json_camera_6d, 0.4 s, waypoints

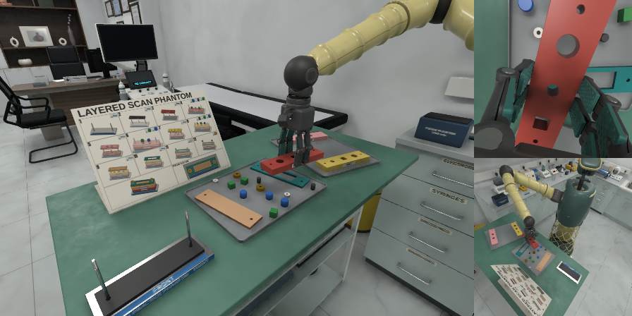R 169 -10 730, 2 89 46, -52 -38 76, 56. Camera 431, -2 -90 -44
{"arm": {"position": [0.169, -0.010, 0.730], "rotation": [-0.852, 0.255, -0.457, -0.523, -0.379, 0.763], "gripper": 0.056}}

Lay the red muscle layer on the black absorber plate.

{"arm": {"position": [0.071, 0.019, 0.614], "rotation": [-0.814, 0.273, -0.513, -0.581, -0.363, 0.729], "gripper": 0.044}}
